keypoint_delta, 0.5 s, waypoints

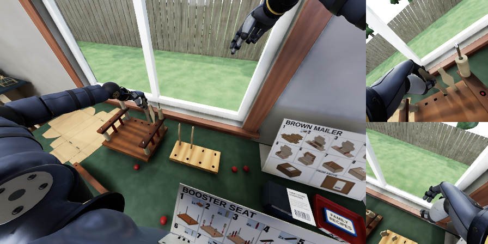R 181 129 491, -36 92 15, 31 -3 95, 26, tips 15 26 124, 24 67 125, 6 67 125, -10 40 66, -21 39 60. L -235 464 582, 12 99 10, -33 13 -94, 0, tips 31 -42 122, 22 -61 126, 5 -41 118, -10 -43 56, -22 -42 51. Base. Head 24 46. Camera 681, 0 71 70, 100 0 0

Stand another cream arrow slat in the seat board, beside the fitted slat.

R500500500502500504499500496t500499500i500500500m500500500r500500500l500500500 L495502504495501494509499498t498495498i500502499m501499500r500500500l500500500 B500500500 E501500
